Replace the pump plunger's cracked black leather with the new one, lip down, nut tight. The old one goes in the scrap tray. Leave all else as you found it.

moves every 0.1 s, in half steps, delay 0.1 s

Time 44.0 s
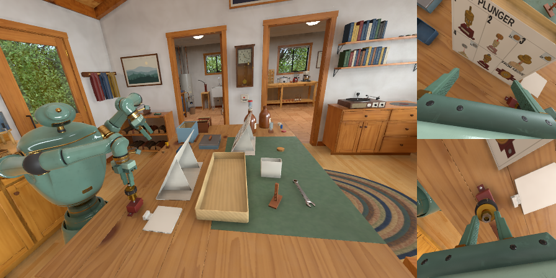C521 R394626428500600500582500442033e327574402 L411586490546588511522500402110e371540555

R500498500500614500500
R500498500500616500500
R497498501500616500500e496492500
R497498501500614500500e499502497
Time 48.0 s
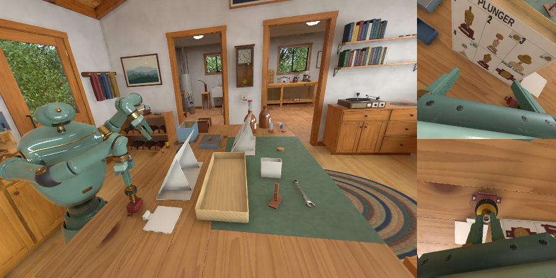C521 R394625428500600500464500593016e330593405 L411586490546588511522500402110e371540555

hold
R497498501500498500500
R497498501
R498496499
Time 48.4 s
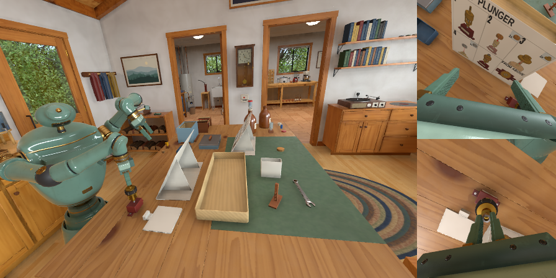C521 R394625428500600500448500585016e330593405 L411586490546588511522500402110e371540555

R498482499
R497468497
R484476485
R469498469e479494447
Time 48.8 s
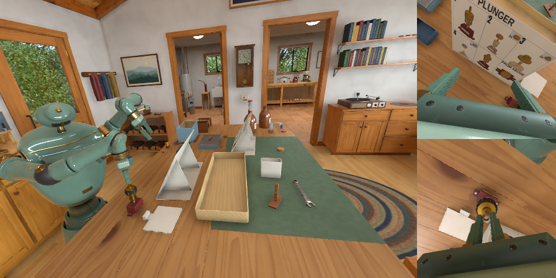C521 R393620428500600500448500586016e329590403 L411586490546588511522500402110e371540555

R456526453e466514425
R446546445
R442556444
R441556441
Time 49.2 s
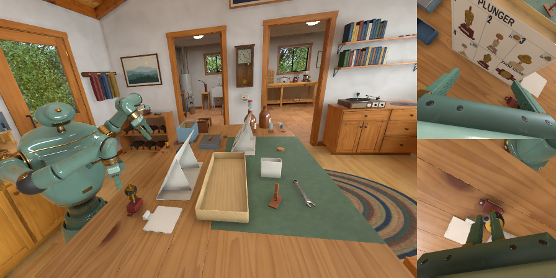C521 R383627418501600500448501586016e319596386 L411586490546588511522500402110e371540555

R441556441
R441558441
R446564445
R453572455
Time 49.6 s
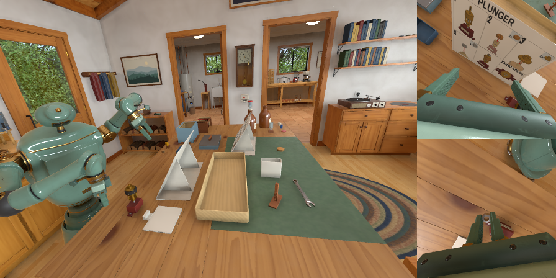C521 R370640405501600500448500586016e306607374 L411586490546588511522500402110e371540555

R467578468
R480578480
R489562489
R494542498
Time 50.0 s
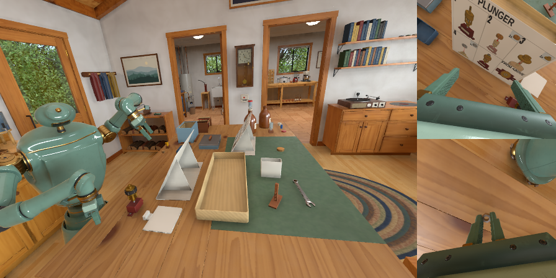C521 R364657399500600500448500586016e299620372 L411586490546588511522500402110e371540555

R497524501e495526509
R499514502
R500506500
hold
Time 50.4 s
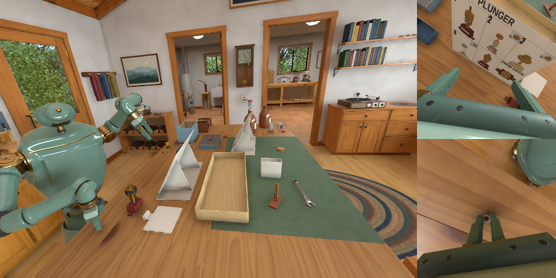C521 R364662398500600500448500586016e298623373 L411586490546588511522500402110e371540555

hold
R500502500500500500517
hold
hold
hold
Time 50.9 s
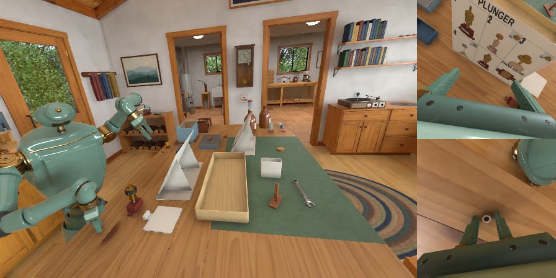C521 R364662398500600500448500586033e298624374 L411586490546588511522501402110e371540555

R497480501 L494508483499500504460
R494448500 L485526449496500509460e531522463
R476434495500502500500 L478540421494502517460e543532437
R450438492500506500500 L476552405494500521485e534526421
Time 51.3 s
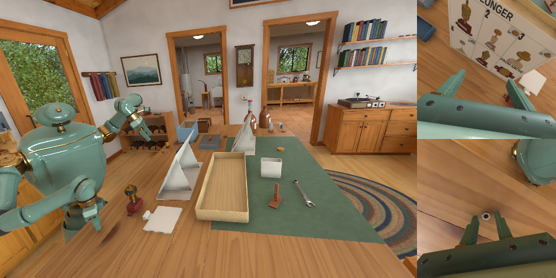C521 R363655398501600500448500586033e297617370 L409590483541591509522500402070e376543547

R423444488502506501500 L470554397493500523500
R406446484501506503500 L469554394493502523500
R399448484499506502500 L471556395493502523500
R397450485501506503500 L471556395492500522500
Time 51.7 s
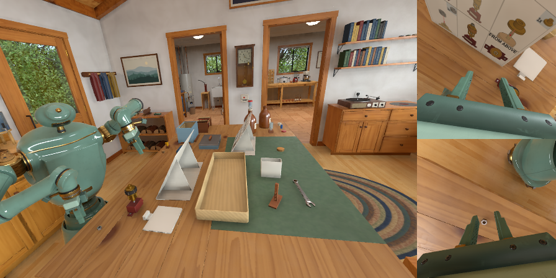C521 R346643396501600500452501588033e283607359 L403602460524597506521501402056e380549526

R397450485501506503500 L471554395492500522500
R397450485501508503500 L471554395493500523500
R397450485501508503500 L473548407492500521500
R397450485501506503500 L478540423494502517500
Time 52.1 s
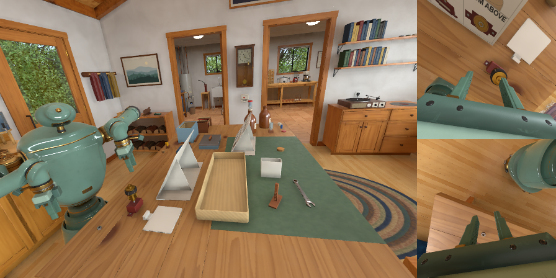C521 R323632393501600500457501590033e263596353 L396614437506600502522501402056e380559505

R398448487501506503500 L485524449494502511500
R401450486501506503500 L493510478497500503500
R419460489501506503500
R449476494
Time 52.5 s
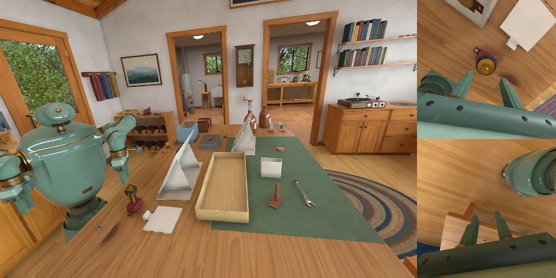C521 R302621390502600500461500592033e241589354 L394619428500600500521500402056e378563499

R470486495499502504500
R478488496
R478488496 L500498500
R477490498500502500500
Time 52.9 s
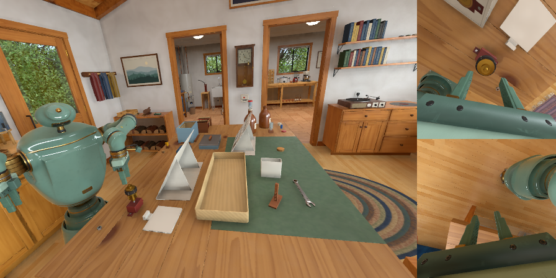C521 R295618389500600500463500593033e234586356 L394619428500600500521500402056e378563499

R487494500
Re490486503 Le502500501
hold
hold
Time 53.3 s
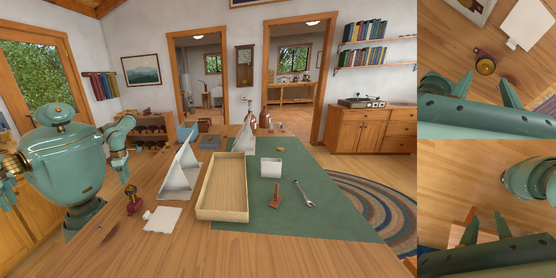C521 R293617389500600500464500593033e231583357 L394619428500600500521500402056e378563499

hold
L503524503500500500494
L505548508
L504550508
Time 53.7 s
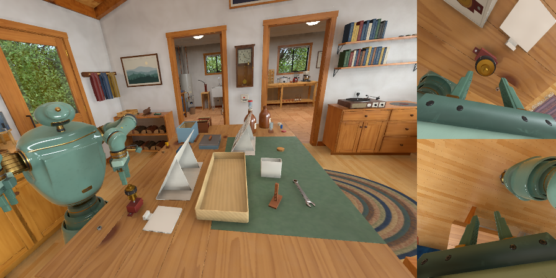C521 R293617389500600500463500593033e231583357 L394623429500600500521500402050e380566500

L501540503
L500524500
hold
L499500502
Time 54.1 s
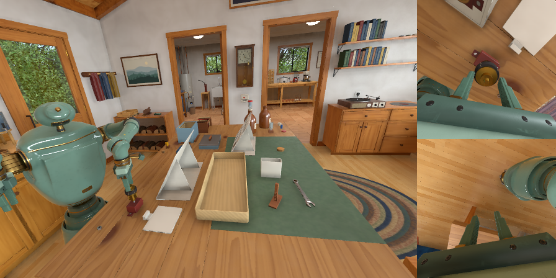C521 R293617389500600500463500593033e231583357 L395630429500600500521500402050e381569500

L499500502500500500460
L500500500500500500460
L498498499500500500466
hold
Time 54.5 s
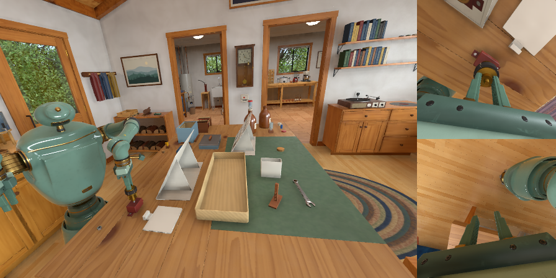C521 R293617389500600500463500593033e231583357 L395630429500600500521500402023e381569500

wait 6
L497498501
hold
hold
L497478501
L497458503
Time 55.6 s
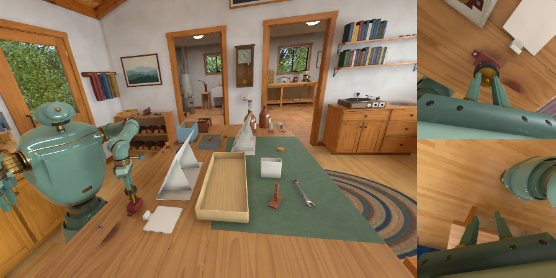C521 R293617389500600500463500593033e231583357 L395630429500600500521500402023e381568500

L495438509
L489432519
L477446545
L466468568
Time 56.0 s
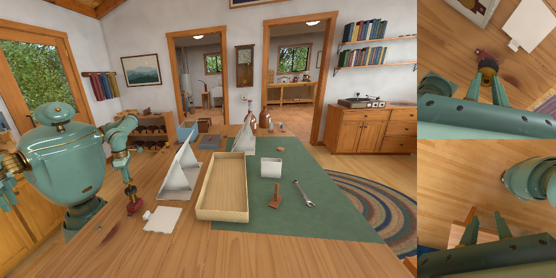C521 R293617389500600500463500593033e231583357 L393617432500600500521500402023e381560506

L460484583
L456494588
L454504588
L455516586
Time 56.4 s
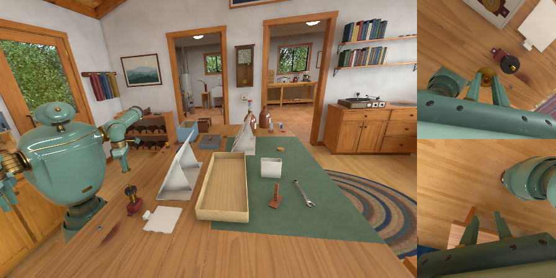C521 R293617389500600500463500593033e231583357 L384615450501600499521499402023e384555525

L460538577
L468560563
L478580541
L488590521500500500500
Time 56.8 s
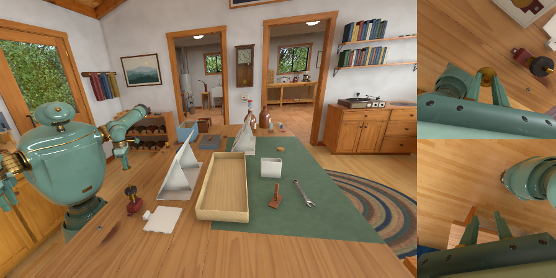C521 R293617389500600500463500593033e231583357 L377625466500600500522500402023e387559536

L495594509
L497594503
L497590501
L500582500
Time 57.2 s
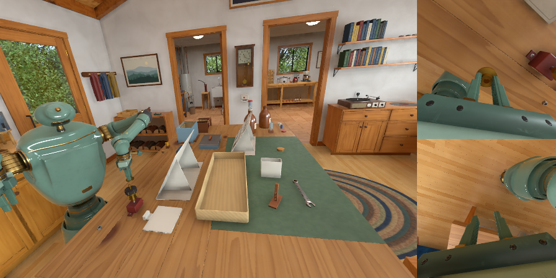C521 R293617389500600500463500593033e231583357 L375647468500600500521500402023e391571534

L500562500
L500542500
L497526501
L497514501
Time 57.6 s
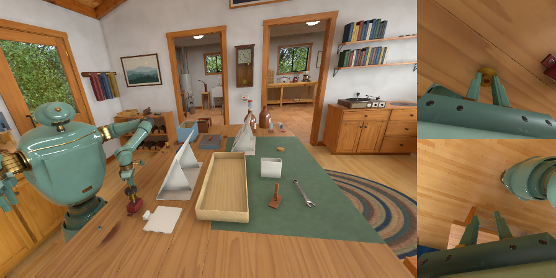C521 R293617389500600500463500593033e231583357 L376660468500600500522500402023e392578532

L500504500
hold
hold
L500498500500500500527
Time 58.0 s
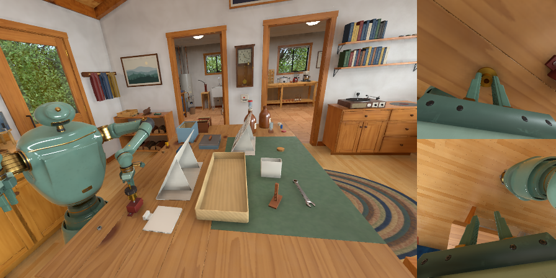C521 R293617389500600500463500593033e231583357 L376661467500600500521500402023e392578532

hold
hold
hold
L499494502
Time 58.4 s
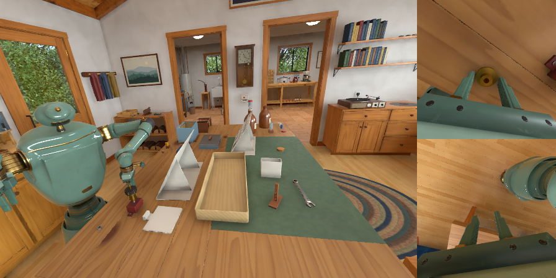C521 R293617389500600500463500593033e231583357 L376661467500600500521500402050e392578532

L499460502
L500422500500500500532
L497396501
L500384500
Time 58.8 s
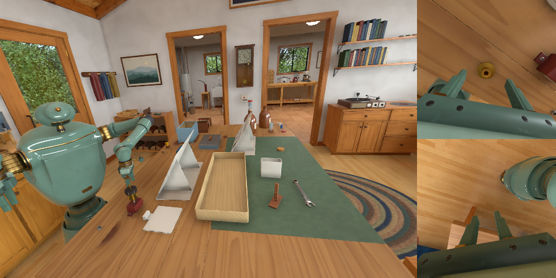C521 R293617389500600500463500593033e231583357 L376646467500600500521500402082e390569535

L505380491
L513386477
L525408450
L540434423
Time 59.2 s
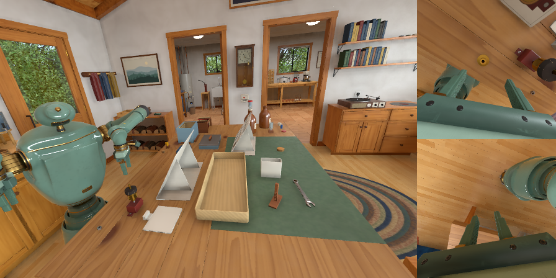C521 R293617389500600500463500593033e231583357 L379622461500600499522499402082e385556532

L551464404
L554488396
L551506397
L547522409
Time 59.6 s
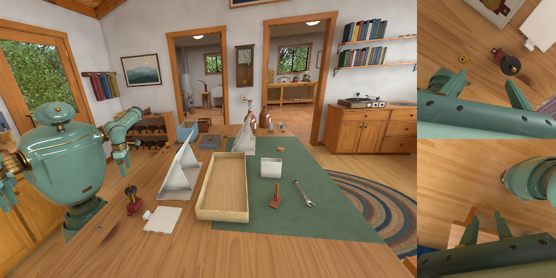C521 R293617389500600500463500593033e231583357 L390618439499600501521501402082e382558511

L533550435
L520574465
L509572486
L501556496
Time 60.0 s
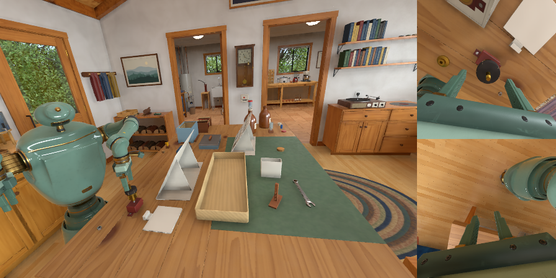C521 R293617389500600500463500593033e231583357 L395631430500600500521501402082e381569500

L498532499
L499512502498500499471
hold
hold
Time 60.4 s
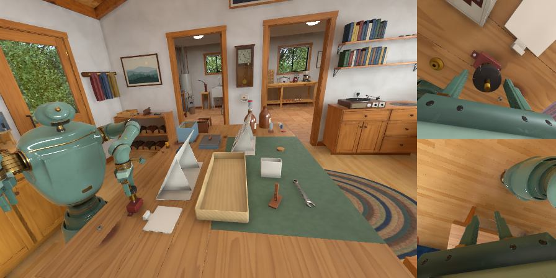C521 R293617389500600500463500593033e231583357 L395635430500600499521499402056e382571500

hold
hold
L499500502500500500495
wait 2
L499480502
L499456502
L500426504
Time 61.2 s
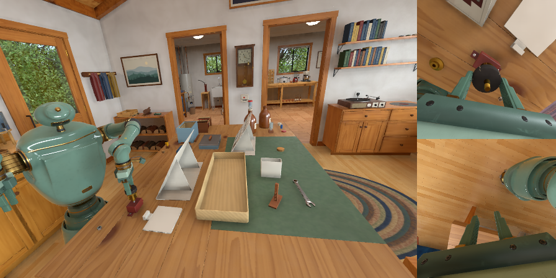C521 R293617389500600500463500593033e231583357 L395633430500600499521499402056e381569501

L502410511500502500500
L508414537502504501500
L515434563502506501500
L522462589500506500500
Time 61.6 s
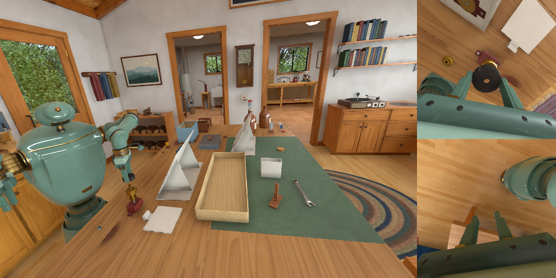C521 R293617389500600500463500593033e231583357 L396615435500600499519499402056e381560508

L527486610500506500500
L528496619502508501500
L528500619504508501500
L528500619502506501500
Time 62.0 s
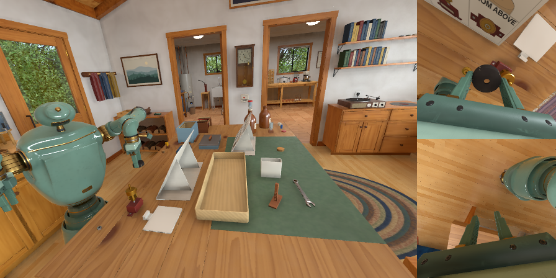C521 R293617389500600500463500593033e231583357 L402611459501600499514499401056e387559533

L527500621502508501500
L527500621502508501500
L529500622502506501500
L529500622502506501500
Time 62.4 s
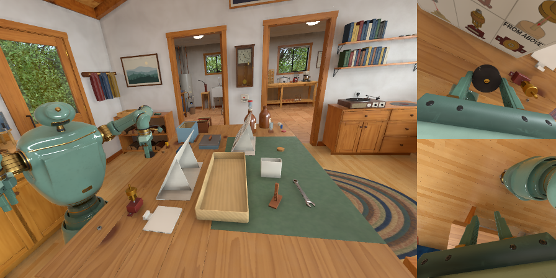C521 R293617389500600500463500593033e231583357 L409612485500600499508499400056e386562557

L527500621502508501500
L528500619504508501500
L530500620504506501500
L530500620503506499500
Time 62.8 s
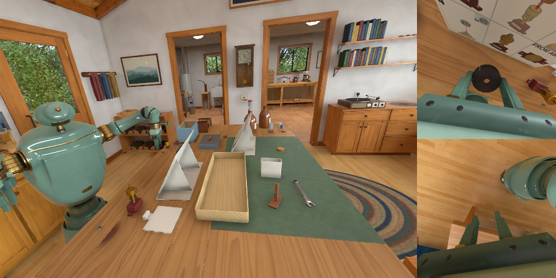C521 R293617389500600500463500593033e231583357 L416611511500600499502499400056e380569575

L527500621503508499500
L527500621503508499500
L529500622502506501500
L529500622502506501500
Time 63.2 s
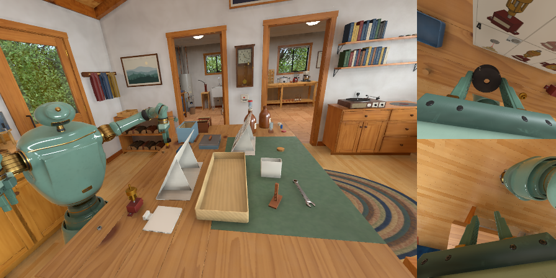C521 R293617389500600500463500593033e231583357 L422611537500600499497499400056e372576588

L528500619503506499500
L527500621503508499500
L529500622503508499500
L530504620503506499500
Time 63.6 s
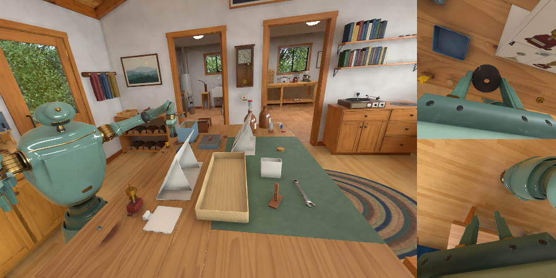C521 R293617389500600500463500593033e231583357 L429611564500600499491499400056e367581594

L529514618503506499500
L525538610503508499500
L520564595503508499500
L515590568503506499500
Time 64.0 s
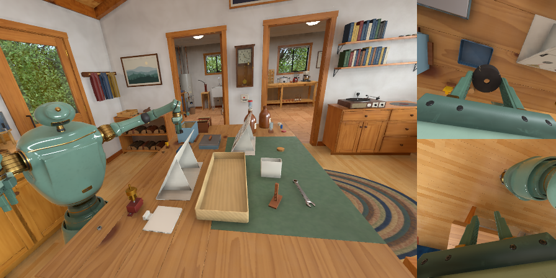C521 R293617389500600500463500593033e231583357 L435617588500600499485499401056e367583595

L509604540503506499500
L504596518503506499500
L502576507501506498500
L499542502
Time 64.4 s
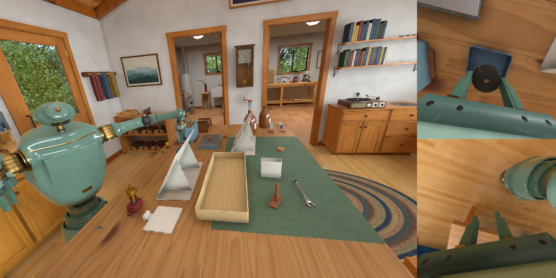C521 R293617389500600500463500593033e231583357 L437638595499600500481500402056e365588597

hold
hold
L500500500
L500506500
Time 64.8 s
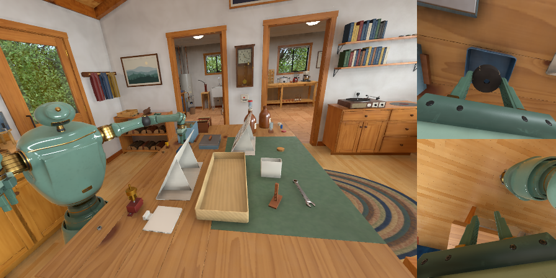C521 R293617389500600500463500593033e231583357 L437641595500600500480500402056e365588597

L498528495502498501500
L495550490500496500500
L496562492
L499564497501498498500
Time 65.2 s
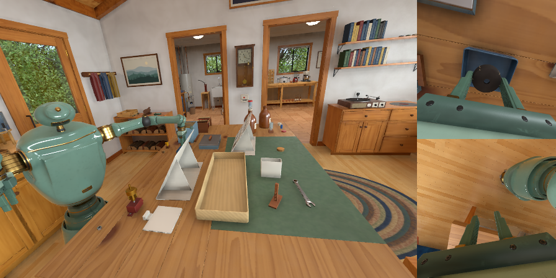C521 R293617389500600500463500593033e231583357 L437649594500600500482500402056e365590597

L500556500
L498542499
L498522499
L500508500
